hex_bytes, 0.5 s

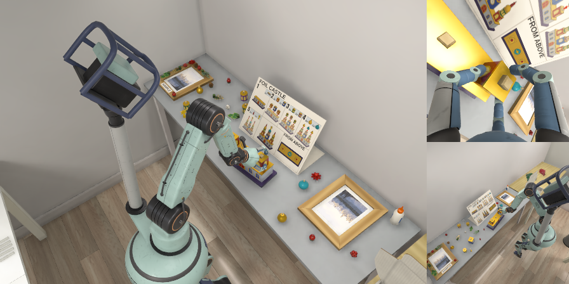R 89 1344 1041, 56 71 42, 80 -34 -49, 49, tips 0 -32 146, 27 16 146, -28 19 146. Base. Camera 1474, -8 75 65, 99 10 0

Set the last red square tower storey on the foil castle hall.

82A8187C57FA8148079D98006F78549288B78766EA8DF86A800800800
